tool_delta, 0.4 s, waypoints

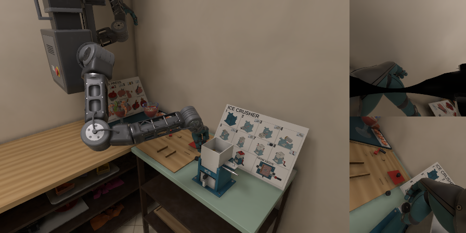R 125 535 819, 18 98 -6, 39 -2 92, 37, tips 15 21 124, 24 73 126, 7 73 125, -10 40 66. L -339 7 1668, 0 100 0, -77 0 -63, 96, tips 15 12 123, 21 -106 124, 4 -106 125, -13 -107 122. Base. Camera 1551, 0 42 91, 100 0 0

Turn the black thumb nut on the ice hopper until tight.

R497500499494501484501t500500500i501500500r500501499 L500500500 B500500500
